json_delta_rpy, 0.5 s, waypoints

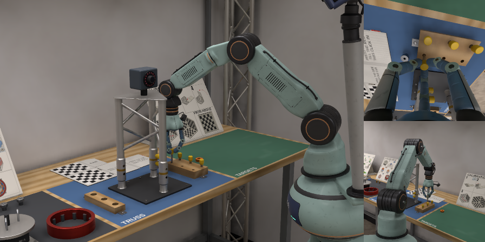R 489 -270 86, -1 0 -100, -41 91 0, 12, tips 0 -14 146, 12 7 146, -12 7 146. Base. Camera 487 1641 698, -2 -97 -25, -100 2 -1

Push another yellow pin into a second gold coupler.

{"arm": {"position": {"x": -24.3, "y": 52.2, "z": 40.5}, "rotation": {"roll": -12.8, "pitch": -0.9, "yaw": 13.0}, "grip": 0.00, "thumb": {"thumb_x": 0.0, "thumb_y": 9.5, "thumb_z": -5.0}, "index": {"index_x": -14.1, "index_y": -7.1, "index_z": -8.2}, "middle": {"middle_x": 14.5, "middle_y": -8.4, "middle_z": -8.5}}}
